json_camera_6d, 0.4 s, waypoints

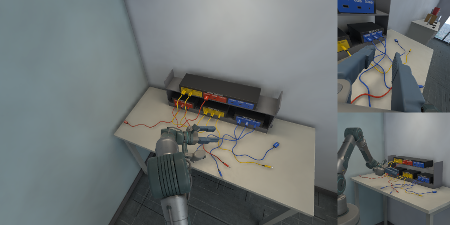R 239 133 911, 97 6 22, 8 81 -58, 46. Base. Camera 945, -13 -63 -77
{"arm": {"position": [0.239, 0.133, 0.911], "rotation": [0.212, -0.582, -0.785, 0.078, 0.810, -0.581], "gripper": 0.046}, "base": [0.000, 0.000, 0.000]}

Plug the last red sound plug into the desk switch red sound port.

{"arm": {"position": [0.247, 0.191, 0.915], "rotation": [0.195, -0.560, -0.805, -0.244, 0.768, -0.593], "gripper": 0.047}, "base": [0.000, 0.000, 0.000]}
